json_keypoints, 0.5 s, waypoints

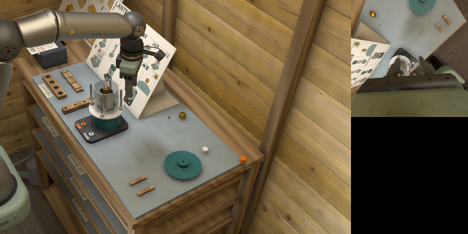R 514 -46 248, 0 0 -100, -71 -71 0, 50. Camera -62 -975 1100, 48 58 -66, 81 -58 8
{"arm": {"points": [513.8, -46.2, 368.0, 538.5, -21.4, 248.0, 488.9, -71.0, 248.0]}}

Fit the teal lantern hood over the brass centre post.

{"arm": {"points": [572.0, -176.6, 289.1, 597.1, -151.9, 169.1, 546.9, -201.9, 169.2]}}
